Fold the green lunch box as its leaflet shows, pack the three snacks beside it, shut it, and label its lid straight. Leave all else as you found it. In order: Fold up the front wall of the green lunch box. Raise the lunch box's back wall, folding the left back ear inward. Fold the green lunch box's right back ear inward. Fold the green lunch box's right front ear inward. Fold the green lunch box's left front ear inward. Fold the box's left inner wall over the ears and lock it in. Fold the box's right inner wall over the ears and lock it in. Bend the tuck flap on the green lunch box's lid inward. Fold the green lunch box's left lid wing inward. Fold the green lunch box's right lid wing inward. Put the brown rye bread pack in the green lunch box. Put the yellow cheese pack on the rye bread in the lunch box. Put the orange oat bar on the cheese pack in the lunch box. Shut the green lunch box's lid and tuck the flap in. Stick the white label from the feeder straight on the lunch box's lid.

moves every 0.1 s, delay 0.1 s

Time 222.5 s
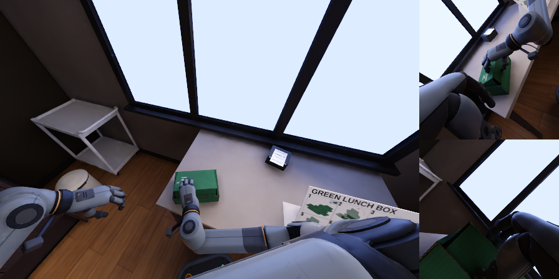C546 R470665322497583555474446580047t517516624i527581625m506578625r485575621e566622268 L413629291500600500420500439031t516477623i526430624m506429625r485429621e384588191 E486546

R501500497494499500500t500498500i500502500m500502500r500502500
R501501496494499499500t500499500i500499500m500499500r500501500
R501501496494500499500t500499500i500499500m500499500r500501500
R500500497494500500500t500496500i500501500m500502500r500503500
R500500497494500500500t500491500i501507500m500507500r499511500
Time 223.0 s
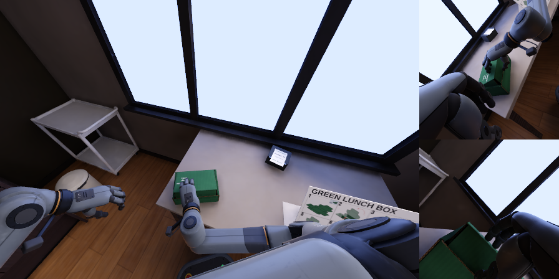C546 R470665320497589546474455585051t516515624i527584625m506581625r485576621e567621268 L412629291500600500420500439031t516477623i526430624m506429625r485429621e384588191 E486546

R501501496494500499500t500496500i500503500m500503500r499507500
R501502496495500499500t500493500i501507500m500507500r499509500
R501502497495500500500t500496500i500504500m500504499r500504500
R501502497494500500500t500492500i501509500m500509499r499508500
R501503497494500500500t500496500i500505500m500505499r500504500
